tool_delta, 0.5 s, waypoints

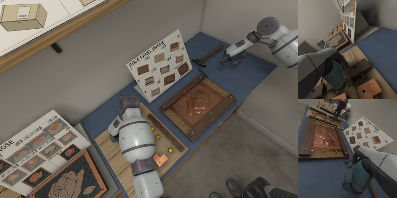R 396 702 643, -1 100 0, -100 -1 1, 11, tips 24 36 133, 26 81 135, 8 54 93. L -293 772 263, -2 100 -1, 75 2 66, 35, tips 22 -30 153, 30 -85 155, 6 -86 154. Base. Camera 1607, -14 84 53, 99 16 0

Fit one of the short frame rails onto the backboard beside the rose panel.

R500500500500500500501t500500500i500500500m500500500 L500500484500500502486t501483496i500512497m500506498 B500500500
